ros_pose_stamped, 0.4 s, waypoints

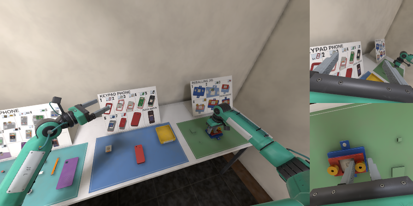R 578 -484 864, 0 -1 -100, -15 99 -1, 31. L 603 195 1168, 68 -73 -7, -72 -68 14, 110. Base. Camera 139 -14 1523, 77 -11 -63, -14 -99 0
right_pose: {position: {x: 0.5777, y: -0.4839, z: 0.8637}, orientation: {x: 0.075, y: -0.997, z: 0.005, w: 0.003}}
right_gripper: {position: 0.0315}
left_pose: {position: {x: 0.6030, y: 0.1946, z: 1.1677}, orientation: {x: 0.690, y: -0.245, z: 0.604, w: 0.315}}
left_gripper: {position: 0.1100}
base: {forward: 0.0000, left: 0.0000, turn_left: 0.000}

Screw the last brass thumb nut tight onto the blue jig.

right_pose: {position: {x: 0.5792, y: -0.4826, z: 0.8640}, orientation: {x: 0.515, y: -0.857, z: 0.003, w: 0.002}}
right_gripper: {position: 0.0310}
left_pose: {position: {x: 0.6033, y: 0.1949, z: 1.1674}, orientation: {x: 0.690, y: -0.245, z: 0.605, w: 0.315}}
